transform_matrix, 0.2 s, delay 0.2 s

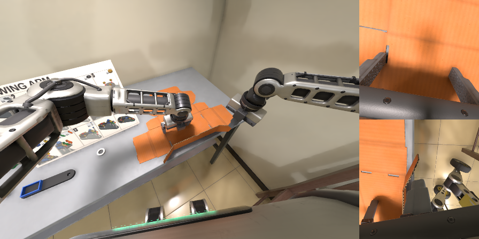R 369 -265 97, 8 8 -99, -81 -58 -11, 0. L 444 -39 17, 26 7 -96, 26 -96 0, 109. Base. Head -8 52. Camera 113 -11 494, 62 -9 -78, -14 -99 0
right matrix: 0.587 -0.806 0.080 0.369 -0.810 -0.581 0.080 -0.265 -0.018 -0.111 -0.994 0.097; gripper: 0.000
left matrix: 0.928 0.265 0.261 0.444 0.255 -0.964 0.072 -0.039 0.271 0.000 -0.963 0.017; gripper: 0.109
base: 0.000 0.000 0.000
head: -0.139 0.902

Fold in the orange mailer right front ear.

right matrix: 0.672 -0.736 0.078 0.389 -0.740 -0.665 0.101 -0.273 -0.022 -0.126 -0.992 0.044
left matrix: 0.935 0.253 0.248 0.440 0.245 -0.967 0.064 -0.035 0.256 0.001 -0.967 0.000; gripper: 0.110
